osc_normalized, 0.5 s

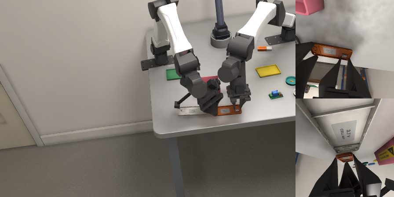R 444 -146 815, 9 67 -74, -99 13 -1, 46. L 457 -59 823, 38 -5 -92, 12 99 0, 19. Camera 1382 -360 1798, -74 -2 -68, 11 98 -15

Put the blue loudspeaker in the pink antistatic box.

[0.000, 0.000, 0.000, 0.000, 0.000, 0.000, -0.17, 0.005, -0.004, -0.041, 0.008, 0.007, -0.003, 0.48]
